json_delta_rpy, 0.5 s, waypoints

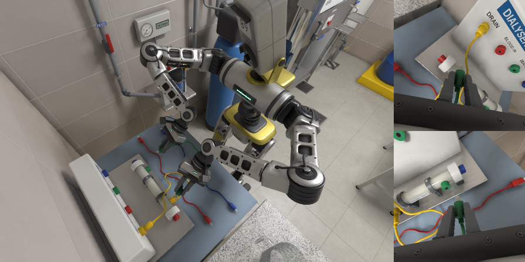R 448 -129 111, 69 -6 -72, -21 -97 -12, 18. L 517 94 174, 70 2 -71, 40 -83 38, 19. Base. Camera 653 303 911, -40 -42 -82, -76 65 4

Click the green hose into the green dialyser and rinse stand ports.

{"right": {"position": {"x": 36.9, "y": 18.8, "z": -40.6}, "rotation": {"roll": 1.0, "pitch": -0.9, "yaw": 11.8}, "grip": 0.00}, "left": {"position": {"x": 46.2, "y": -51.9, "z": 21.1}, "rotation": {"roll": -5.3, "pitch": -6.2, "yaw": -18.6}, "grip": 0.00}, "base": {"forward": -0.1, "left": 0.0, "turn_left": 0.0}}
